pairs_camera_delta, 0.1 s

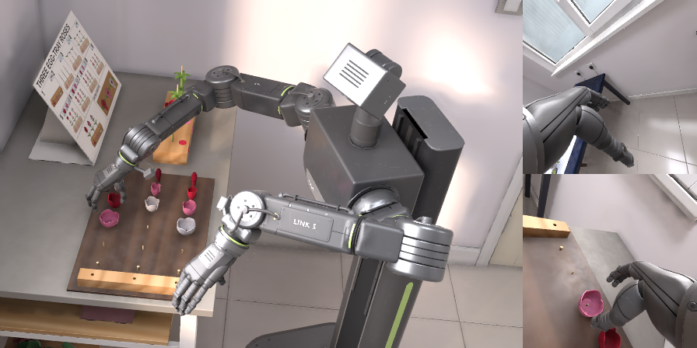R -397 76 1884, -10 75 65, -91 20 -37, 60, tips 12 3 105, 20 76 106, 5 75 105, -8 33 55, -18 33 50. L -115 219 1345, -10 75 65, 80 -33 50, 81, tips 13 10 103, 18 -89 104, 3 -90 105, -11 -90 102, -24 -88 86. Base. Camera 1402, 10 -75 -65

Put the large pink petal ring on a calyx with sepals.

R: position x=-3 y=+23 z=+18 grip=-1 index index_x=+0 index_y=+0 index_z=+0 middle middle_x=+0 middle_y=+0 middle_z=+0 ring ring_x=+0 ring_y=+0 ring_z=+0 little little_x=+0 little_y=+0 little_z=+0 | L: position x=+0 y=+0 z=+0 | base forward=+0 left=+0 turn_left=+0.0
